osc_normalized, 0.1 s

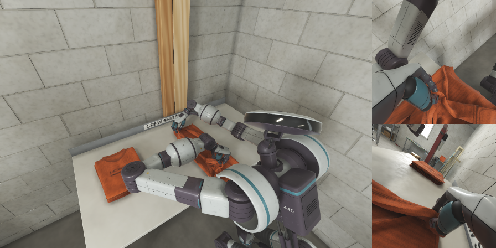R 890 1 58, 1 19 -98, 0 98 19, 0, tips 24 52 151, 30 72 154, 6 68 153. L 419 -69 82, -1 -5 -100, 21 98 -5, 0, tips 22 -52 151, 30 -71 154, 6 -67 152. Base. Camera -85 572 1004, 66 -44 -61, -54 -84 2

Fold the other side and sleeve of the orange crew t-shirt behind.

[0.004, 0.024, -0.027, -0.044, 0.002, -0.005, 1.00, 0.000, 0.000, 0.000, 0.000, 0.000, 0.000, 0.000, 0.000, 0.000, 0.002, -0.006, -0.036, 0.003, -0.012, 0.009, 1.00, 0.000, 0.000, 0.000, 0.000, 0.000, 0.000, 0.000, 0.000, 0.000, 0.000, 0.000, 0.000]
